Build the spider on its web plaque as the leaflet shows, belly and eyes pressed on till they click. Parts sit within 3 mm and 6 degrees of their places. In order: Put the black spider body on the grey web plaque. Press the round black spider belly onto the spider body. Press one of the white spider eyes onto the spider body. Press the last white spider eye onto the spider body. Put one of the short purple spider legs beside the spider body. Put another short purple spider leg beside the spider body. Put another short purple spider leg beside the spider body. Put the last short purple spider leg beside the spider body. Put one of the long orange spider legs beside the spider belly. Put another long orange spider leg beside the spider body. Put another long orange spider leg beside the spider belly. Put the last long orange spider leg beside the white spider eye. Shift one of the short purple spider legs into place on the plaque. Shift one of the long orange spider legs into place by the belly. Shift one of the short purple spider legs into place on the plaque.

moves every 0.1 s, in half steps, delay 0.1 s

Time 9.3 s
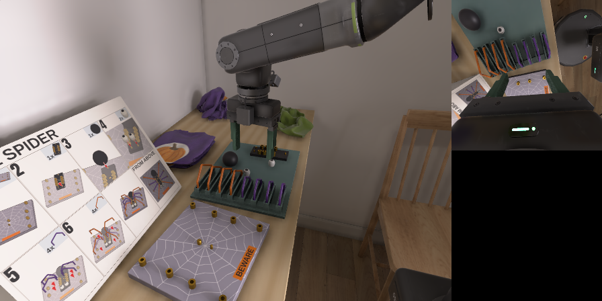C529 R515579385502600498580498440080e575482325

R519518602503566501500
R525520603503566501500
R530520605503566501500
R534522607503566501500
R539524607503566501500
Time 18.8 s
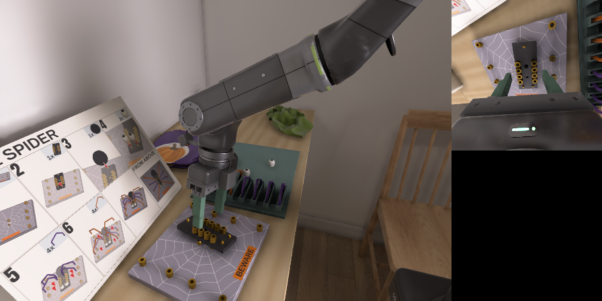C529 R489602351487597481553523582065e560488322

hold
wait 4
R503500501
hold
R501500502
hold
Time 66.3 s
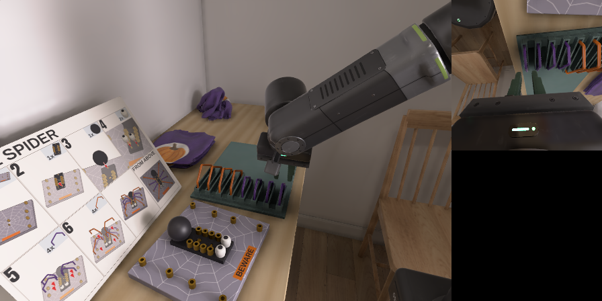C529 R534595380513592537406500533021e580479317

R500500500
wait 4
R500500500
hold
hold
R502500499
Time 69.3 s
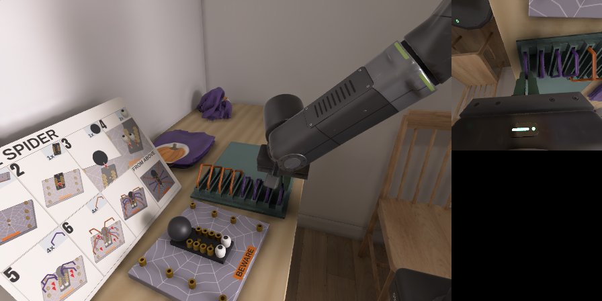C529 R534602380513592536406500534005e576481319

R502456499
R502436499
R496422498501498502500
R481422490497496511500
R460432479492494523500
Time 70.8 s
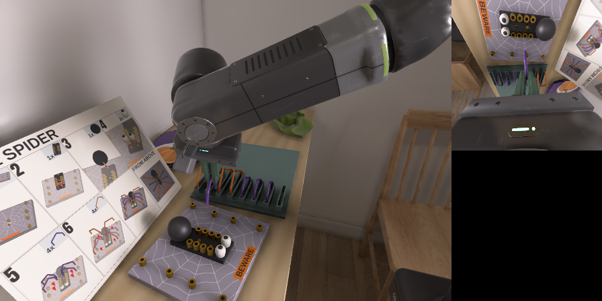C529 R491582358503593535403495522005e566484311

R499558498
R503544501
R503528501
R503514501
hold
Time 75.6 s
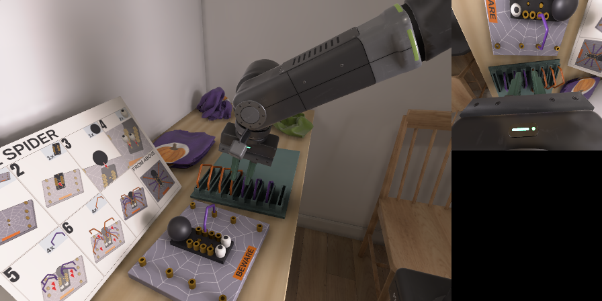C529 R512590373486598516406482528022e580479318

R583520547475506480500
R558522533479504480500
R538522517487502485500
R517516506495502491500
R505510501
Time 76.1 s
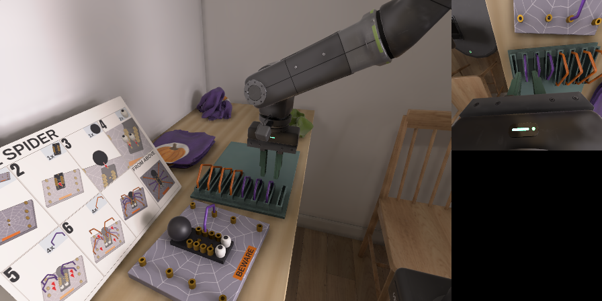C529 R526595381499600500406499533022e578481325

R502504499499500498500
hold
hold
R501506497
R501514497
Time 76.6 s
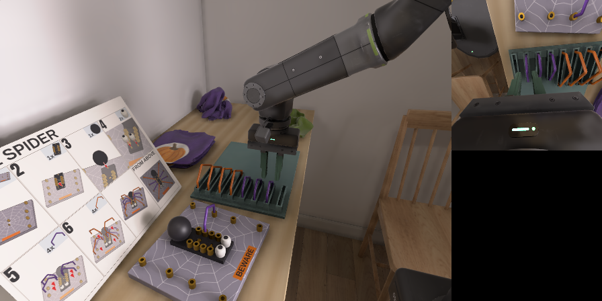C529 R526596381500600500406500533022e577482326

R499524498
R500528500
R502522499
R502512499501500502500
hold
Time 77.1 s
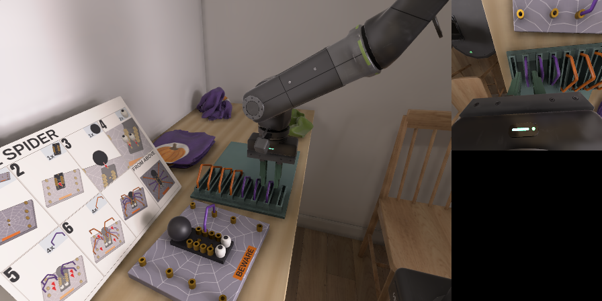C529 R526602381500600500406500533022e573483329

hold
R502500499500500500478
hold
hold
hold
hold
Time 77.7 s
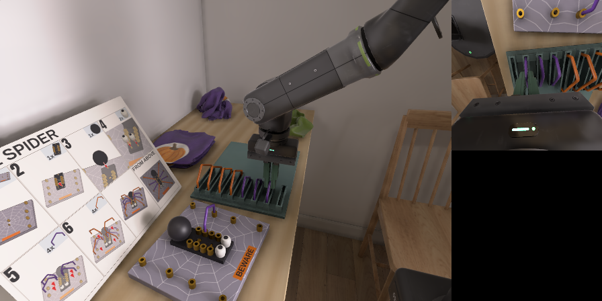C529 R526603381500600500406500533005e573483329

hold
R501492497
R501484497
R502466499
R502448499
R499428498503502501500
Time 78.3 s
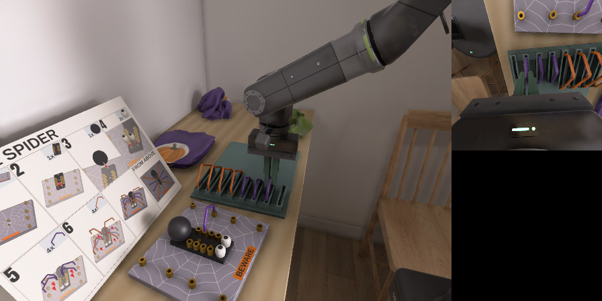C529 R526597381500600500406500533005e575483327

R497416495503506501500
R491422489504518507500
R483438482507532517500
R471462473511552526500
R461482465511568531500
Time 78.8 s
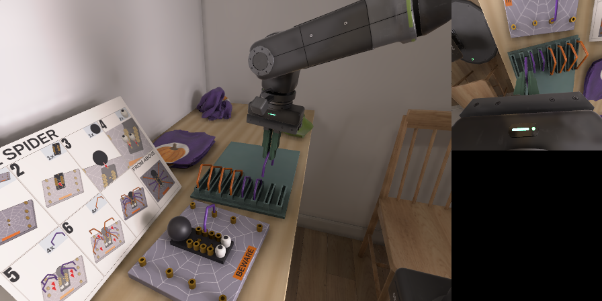C529 R523579378492599506414490550005e586478319

R457490458504578535500
R455492454497580534500
R456492452487582530500
R458490451478584526500
R458492448473584520500
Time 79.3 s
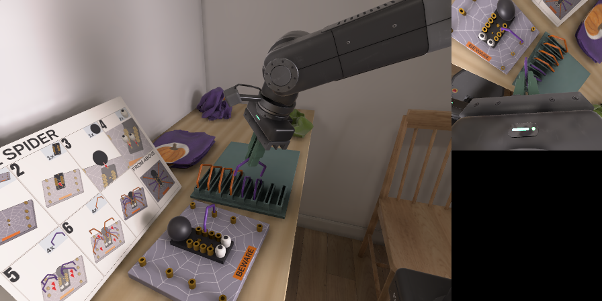C529 R511576366473595518476475594005e594476311

R458494448469584518500
R457496449469584518500
R458496448468584516500
R458500448467584515500
R458504448468584512500
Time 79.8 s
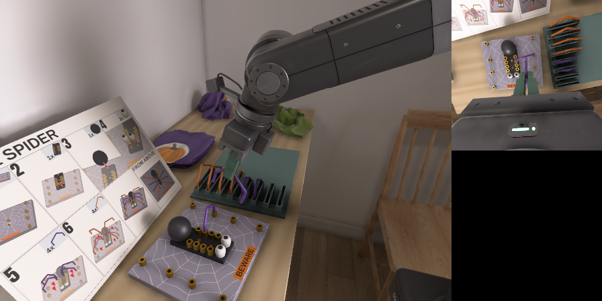C529 R500575352470594514553504585005e591476309

R461506449469584506500
R466508448468582497500
R467508450470582487500
R469510451473580477500
R475520457478570474500
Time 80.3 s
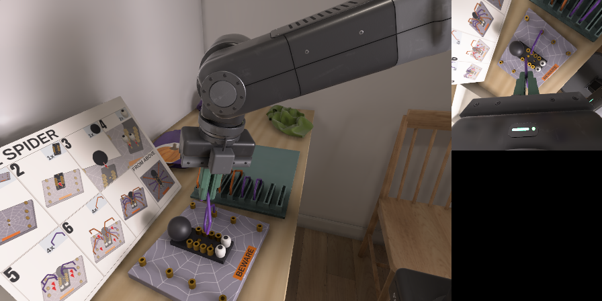C529 R489577339482598507597516519005e581478308

R482532464484558477500
R489550476490538483500
R496564489495520491500
R501564497498508497500
R503550498
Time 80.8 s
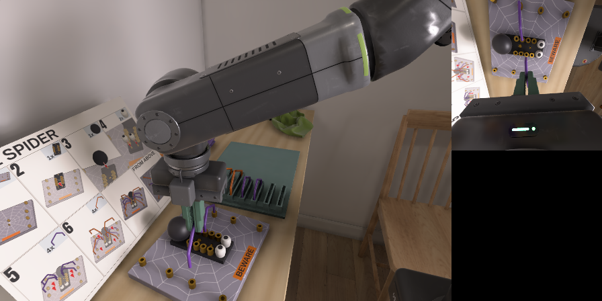C529 R485590332500600500598500480005e563485308

R502530499
R503516501
hold
hold
hold
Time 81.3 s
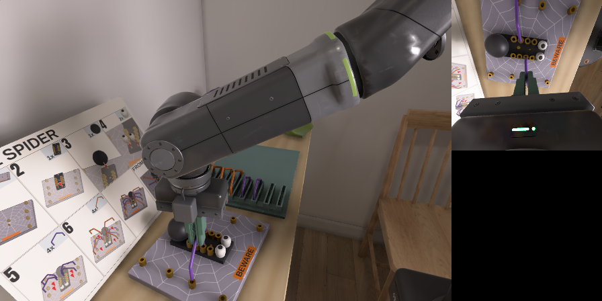C529 R486596332500600500598500480005e559487309

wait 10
R503500501
R503504501
R500508500
R500508500
R502508499
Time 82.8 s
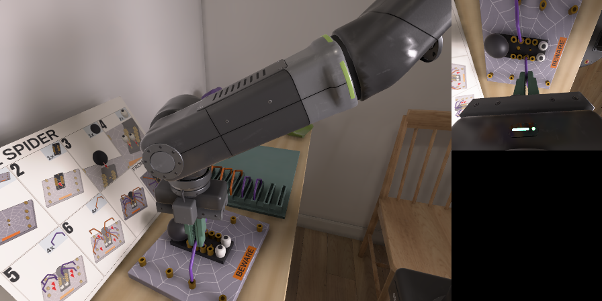C529 R485598332500600500598500480005e559487309

R504510500
R503510501
R503510501
R502508499
hold
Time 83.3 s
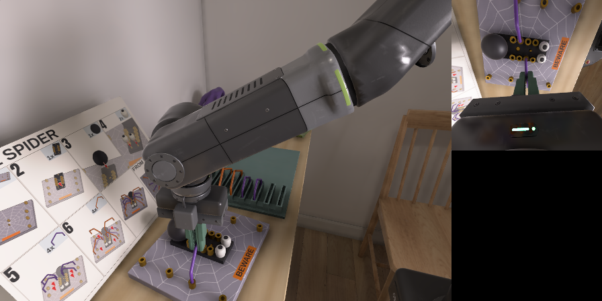C529 R486601332500600500598500480005e557488309

hold
R502502499500500500510
R502502499500500500508
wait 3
R503498501
R503496501
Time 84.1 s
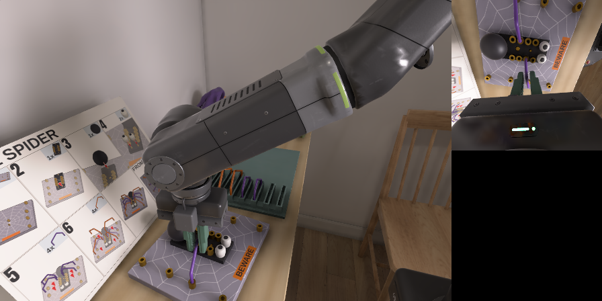C529 R485601332500600500598500480013e557488309

R503492501
R502486499
R502476499
R502466499
R503454501
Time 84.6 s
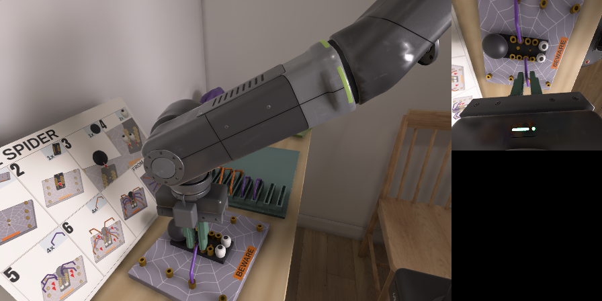C529 R486597332500600500598500480013e559487309

R505448509501500506500
R512452525507502517500
R526464552512504528509
R541480580516506535500
R556496601519508533500
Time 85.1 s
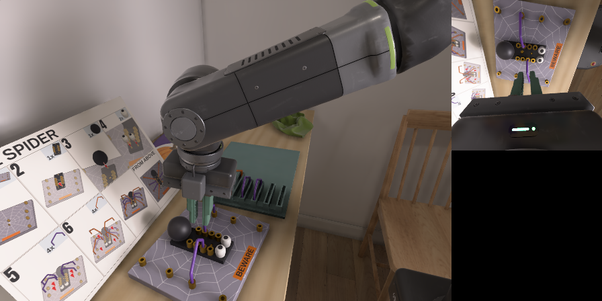C529 R488587337489599505597512479013e570482309

R567506612518508520500
R573510615518510503500
R576514616518512487500
R576516608520514470500
R572518597521516456500
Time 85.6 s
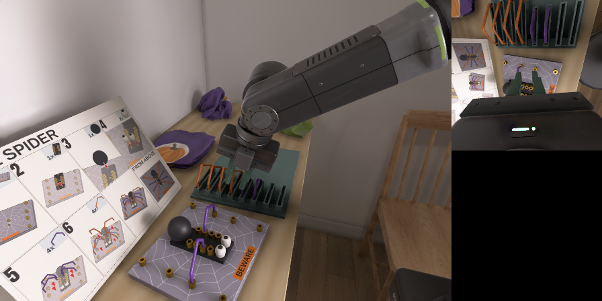C529 R506588367478595522593527475022e582478314

R559522579520514454500
R542526552515510466500
R523524528510506478500
R510516510
R503508501
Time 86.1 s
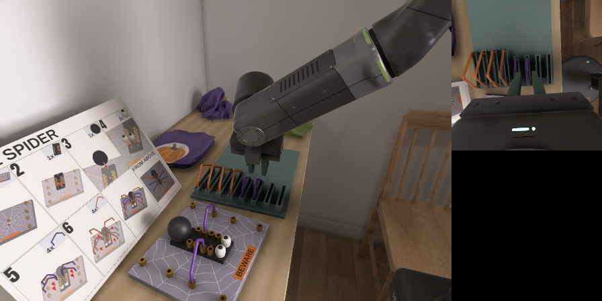C529 R519595385512592536594500467022e570483322

hold
R502500499
hold
hold
R499506498
R498514497
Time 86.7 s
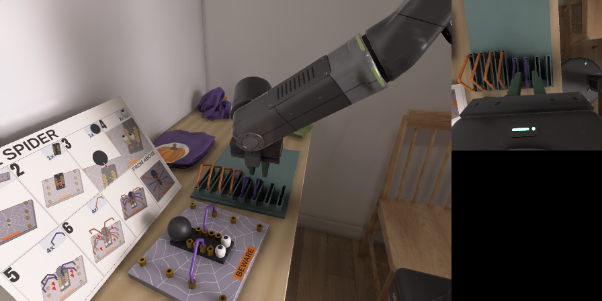C529 R520595385513592537594500467022e570483322

R500524496
R500528496
R501522497
R502514499
hold
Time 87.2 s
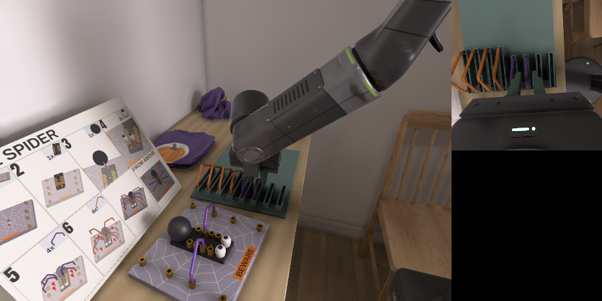C529 R519602385513592537594500467022e566485324

hold
R500498500500500500478
hold
hold
hold
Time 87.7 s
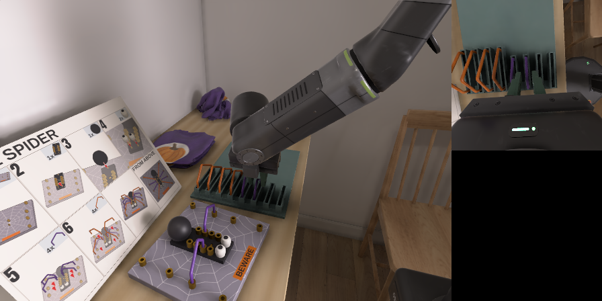C529 R519602385513592537594500467022e565486324

hold
hold
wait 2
R501492497
R501484497
R502470499
